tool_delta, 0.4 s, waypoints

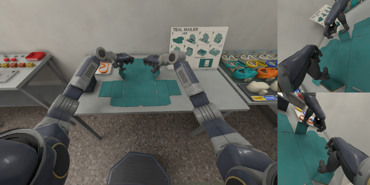R 67 430 568, -18 94 27, -65 -32 69, 29, tips 16 16 107, 16 76 107, 6 44 75, -10 40 66, -21 39 60. L -73 431 587, 22 94 25, -73 33 -60, 28, tips 16 -17 106, 16 -76 108, 6 -43 74, -10 -40 66, -21 -39 60. Base. Head 7 51. Camera 517, 0 78 63, 100 0 0

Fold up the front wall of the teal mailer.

R569474477491477520499t500501499i500500500m500500500r500500500l500500500 L490514485506496532499t500499500i500500500m500500500r500500499l500500500 B500500500
